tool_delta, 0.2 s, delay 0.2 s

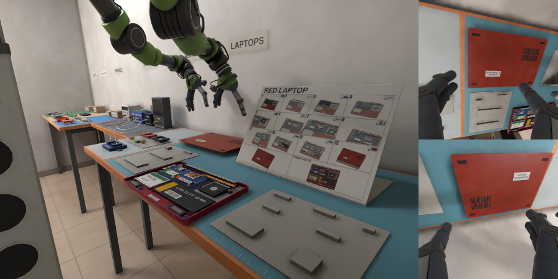R 81 106 974, 8 93 36, -69 -21 69, 126, tips 0 -74 145, 12 73 146, -12 73 146. L -59 109 1145, 13 98 -16, 64 -21 -74, 109, tips 0 64 145, 12 -63 146, -12 -62 147. Base. Camera 1089, -1 24 97, 100 5 0

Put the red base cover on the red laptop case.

R515490546t500501500i500500500m500500500 L501489549t500500500i500500501m500500500 B500500500
